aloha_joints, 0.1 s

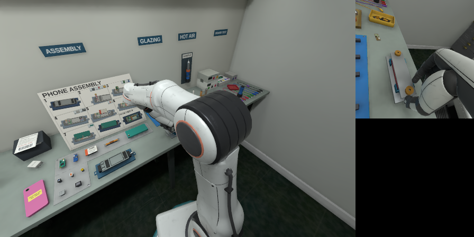R joints -21 10 102 -68 107 109, 541 23 66, 18 -7 -98, -36 -93 0, 22, tips 21 36 176, 22 98 178, 9 62 104, -14 56 91, -31 56 83. Torso joints 329. Camera 22 132 580, 73 -22 -65, -29 -96 0
[-0.359, 0.171, 1.788, -1.183, 1.865, 1.894, 0.17, 0.021, 0.036, 0.176, 0.022, 0.098, 0.178, 0.009, 0.062, 0.104, -0.014, 0.056, 0.091, -0.031, 0.056, 0.083, 0.329]

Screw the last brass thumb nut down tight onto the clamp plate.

[-0.360, 0.166, 1.782, -1.189, 1.879, 1.882, 0.17, 0.022, 0.036, 0.176, 0.022, 0.097, 0.178, 0.009, 0.062, 0.105, -0.014, 0.057, 0.094, -0.030, 0.056, 0.084, 0.329]
